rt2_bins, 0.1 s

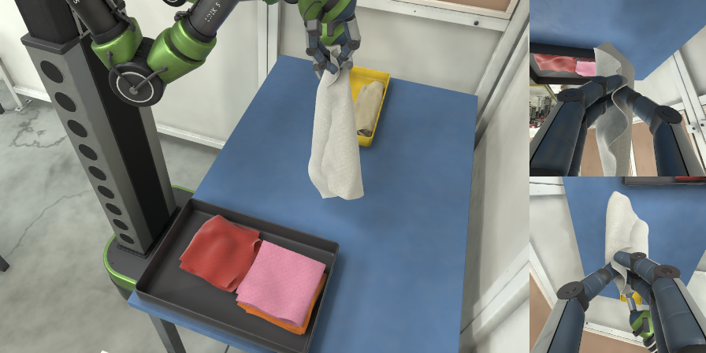R 556 -76 461, 23 10 -97, -96 -13 -25, 0, tips 0 -3 146, 12 4 146, -12 5 148. L 521 88 291, 30 -57 -76, 95 26 17, 0, tips 0 5 146, 12 -3 147, -12 -3 148. Base. Camera 689 -718 892, -25 60 -75, 92 39 0

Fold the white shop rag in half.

0 128 125 125 128 127 126 255 128 128 128 128 128 128 128 128 128 129 131 131 135 126 127 255 128 128 128 128 128 128 128 128 128 128 128 128
